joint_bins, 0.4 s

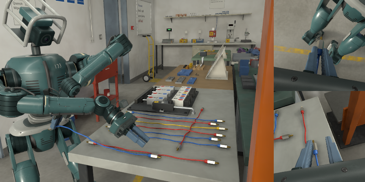R joints 87 -3 -99 70 -144 50 73, 619 158 77, 76 36 -55, 43 -90 0, 29. L joints 118 14 -119 117 -36 49 -84, 240 -27 75, -46 -24 -86, -44 90 -2, 10. Torso joints 338. Base. Camera 1206 -334 469, -76 60 -26, 63 78 -3

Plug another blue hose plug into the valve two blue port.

126 127 127 126 126 124 127 66 128 128 128 128 128 128 128 0 128 128 128 128
